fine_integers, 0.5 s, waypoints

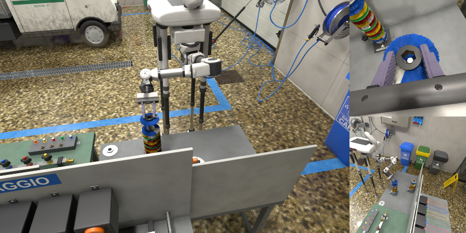R 714 -344 354, 78 -9 -62, -12 -99 -1, 42. Base. Camera 1588 -380 1079, -75 15 -65, 21 98 -2
71396,-34427,35361,27790,-1751,13497,4243,0,0,0

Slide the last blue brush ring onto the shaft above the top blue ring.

71330,-34456,32031,27776,-1767,13510,3245,-1,5,2
